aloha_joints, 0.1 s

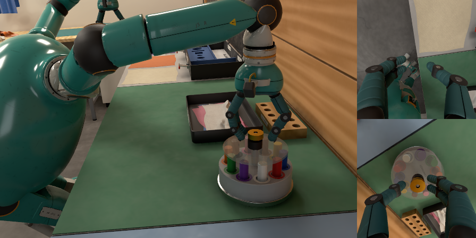R joints 100 131 -74 72 112 -97 -153, 296 -706 128, 0 0 -100, -53 85 0, 44, tips 0 -31 146, 12 30 147, -12 30 147. L joints 145 85 -70 108 -58 113 17, 426 245 232, 1 0 -100, 71 -71 0, 42, tips 0 30 146, 12 -29 147, -12 -29 146. Torso joints 297. Base. Camera -164 -1115 433, 51 76 -40, 81 -58 -7
[2.530, 1.487, -1.226, 1.881, -1.010, 1.964, 0.303, 0.33, 0.000, 0.030, 0.146, 0.012, -0.029, 0.147, -0.012, -0.029, 0.146, 1.741, 2.289, -1.285, 1.252, 1.955, -1.691, -2.678, 0.35, 0.000, -0.031, 0.146, 0.012, 0.030, 0.147, -0.012, 0.030, 0.147, 0.297, 0.000, 0.000, 0.000]

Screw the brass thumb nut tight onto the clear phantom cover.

[2.529, 1.487, -1.227, 1.881, -1.010, 1.964, 0.303, 0.33, 0.000, 0.030, 0.146, 0.012, -0.029, 0.147, -0.012, -0.029, 0.146, 1.728, 2.291, -1.280, 1.256, 1.963, -1.686, -2.563, 0.35, 0.000, -0.031, 0.146, 0.012, 0.029, 0.147, -0.012, 0.029, 0.147, 0.297, 0.000, 0.000, 0.000]
